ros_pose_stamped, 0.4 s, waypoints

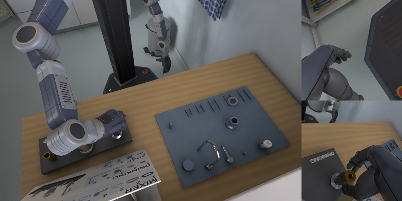R 544 -344 910, 0 1 -100, -33 94 1, 33, tips 15 23 125, 24 70 125, 6 71 125, -10 40 66, -21 39 60. L 82 239 436, -49 0 -87, -87 0 49, 96, tips 15 12 123, 21 -106 124, 4 -106 125, -13 -107 122, -28 -104 102. Base. Camera 812 -362 1505, -41 28 -86, 57 82 0
right_pose: {position: {x: 0.5439, y: -0.3445, z: 0.9099}, orientation: {x: -0.166, y: 0.986, z: 0.006, w: 0.001}}
right_gripper: {position: 0.0330}
right_thumb: {thumb_x: 0.0150, thumb_y: 0.0226, thumb_z: 0.1245}
right_index: {index_x: 0.0235, index_y: 0.0703, index_z: 0.1254}
right_middle: {middle_x: 0.0062, middle_y: 0.0708, middle_z: 0.1253}
right_ring: {ring_x: -0.0097, ring_y: 0.0403, ring_z: 0.0661}
right_little: {little_x: -0.0215, little_y: 0.0392, little_z: 0.0596}
left_pose: {position: {x: 0.0821, y: 0.2393, z: 0.4356}, orientation: {x: 0.684, y: -0.684, z: -0.179, w: 0.178}}
left_gripper: {position: 0.0960}
left_thumb: {thumb_x: 0.0150, thumb_y: 0.0120, thumb_z: 0.1231}
left_index: {index_x: 0.0211, index_y: -0.1057, index_z: 0.1242}
left_middle: {middle_x: 0.0040, middle_y: -0.1062, middle_z: 0.1253}
left_ring: {ring_x: -0.0126, ring_y: -0.1069, ring_z: 0.1215}
left_little: {little_x: -0.0282, little_y: -0.1044, little_z: 0.1022}
base: {forward: 0.0000, left: 0.0000, turn_left: 0.000}

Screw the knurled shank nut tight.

right_pose: {position: {x: 0.5441, y: -0.3448, z: 0.9111}, orientation: {x: -0.222, y: 0.975, z: 0.000, w: 0.000}}
right_gripper: {position: 0.0319}
right_thumb: {thumb_x: 0.0142, thumb_y: 0.0231, thumb_z: 0.1246}
right_index: {index_x: 0.0238, index_y: 0.0703, index_z: 0.1254}
right_middle: {middle_x: 0.0062, middle_y: 0.0709, middle_z: 0.1253}
right_ring: {ring_x: -0.0098, ring_y: 0.0404, ring_z: 0.0662}
right_little: {little_x: -0.0213, little_y: 0.0392, little_z: 0.0597}
left_pose: {position: {x: 0.0821, y: 0.2394, z: 0.4355}, orientation: {x: 0.684, y: -0.685, z: -0.177, w: 0.177}}
base: {forward: -0.0004, left: -0.0003, turn_left: 0.000}
